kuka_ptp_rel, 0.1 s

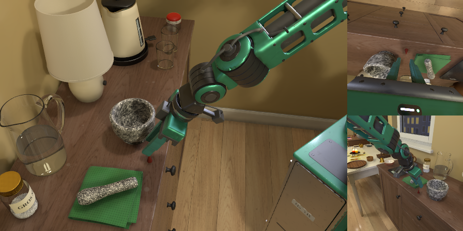R joints -74 27 -5 106 12 19 19, 564 564 73, 36 35 -87, -70 72 0, 32. Camera 88 830 762, 56 -40 -73, -59 -81 0

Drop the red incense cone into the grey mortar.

; hold
